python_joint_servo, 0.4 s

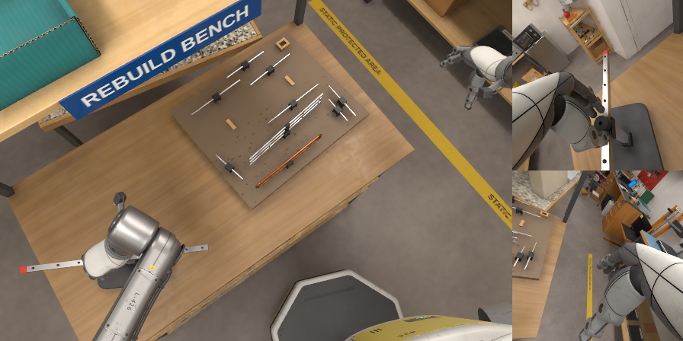R joints 69 73 -38 100 -107 86 -141, 632 -296 276, 0 0 -100, 100 0 0, 104, tips 9 -10 133, 25 112 135, 7 113 135, -11 113 131. L joints 66 109 -77 128 75 -100 142, 421 608 161, 1 0 -100, 28 -96 0, 32, tips 15 -26 134, 25 -74 136, 7 -74 135, -11 -44 71. Torso joints 612. Base. Camera 272 295 1098, 29 -7 -95, -23 -97 0
right.servo_j([1.202, 1.281, -0.666, 1.737, -1.863, 1.495, -2.464])
right.gripper.move(0.104)
right.move_thumb(0.009, -0.010, 0.133)
right.move_index(0.025, 0.112, 0.135)
right.move_middle(0.007, 0.113, 0.135)
right.move_ring(-0.011, 0.113, 0.131)
left.servo_j([1.157, 1.896, -1.344, 2.238, 1.303, -1.743, 2.485])
left.gripper.move(0.032)
left.move_thumb(0.015, -0.026, 0.134)
left.move_index(0.025, -0.074, 0.136)
left.move_middle(0.007, -0.074, 0.135)
left.move_ring(-0.011, -0.044, 0.071)
torso.move(0.612)
base.move(0.000, 0.000, 0.000)

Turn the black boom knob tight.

right.servo_j([1.202, 1.281, -0.666, 1.737, -1.862, 1.495, -2.464])
left.servo_j([1.175, 1.819, -1.318, 2.145, 1.453, -1.883, 2.701])
left.move_thumb(0.015, -0.027, 0.134)
